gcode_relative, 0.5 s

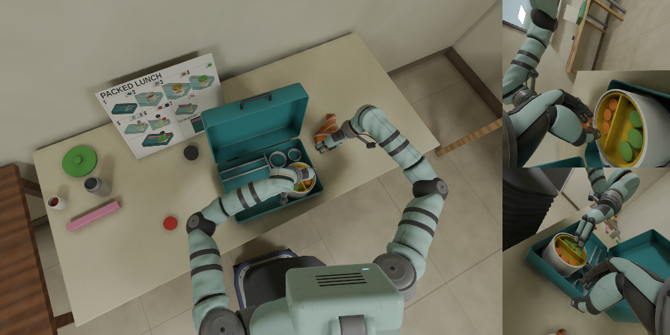R 541 -276 911, 0 0 -100, 0 100 0, 24, tips 13 21 105, 17 57 106, 3 58 105. L 481 -161 901, 37 -15 -92, 11 99 -11, 20, tips 13 -23 105, 18 -56 105, 3 -56 105. Base. Camera 265 143 1823, 29 -13 -95, -28 -96 5

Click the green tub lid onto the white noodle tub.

T1 G91 G1 X0.1 Y0.1 Z0.0 A0.0 B0.0 C0.0 S24.4
T2 G91 G1 X0.4 Y0.0 Z-0.2 A0.0 B0.0 C0.0 S20.3
M100 (base) 68.1 109.9 -15.0
